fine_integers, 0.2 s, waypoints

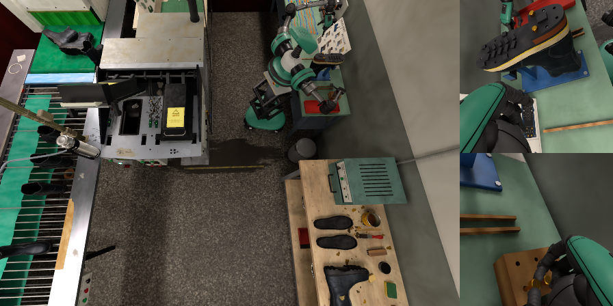R 490 -319 842, 0 0 -100, 91 42 0, 3, tips 18 33 106, 19 57 108, 7 44 64, -10 41 57, -21 40 52. L 492 241 1125, -1 24 -97, -2 97 24, 71, tips 15 12 123, 15 -104 124, 6 -43 74, -10 -40 66, -21 -39 59. Base. Camera -930 -908 2448, 11 25 -96, 93 -38 1
48977,-31863,84172,-16960,-26441,17,268,1780,3285,10646,1894,5685,10833,678,4421,6367,-986,4114,5689,-2134,4050,5187,49240,24089,112502,264,-31119,-3792,7080,1491,1202,12290,1508,-10409,12423,606,-4346,7447,-994,-3992,6569,-2118,-3897,5927,0,0,0

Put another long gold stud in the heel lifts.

48993,-31865,85935,-16936,-26441,35,0,1735,3489,10490,1931,4986,10531,677,4495,6323,-1057,4172,5654,-2085,4028,5207,49239,24079,112501,264,-31122,-3793,7077,1484,1220,12289,1576,-10534,12386,604,-4345,7437,-997,-3998,6586,-2104,-3960,5851,-10,6,0
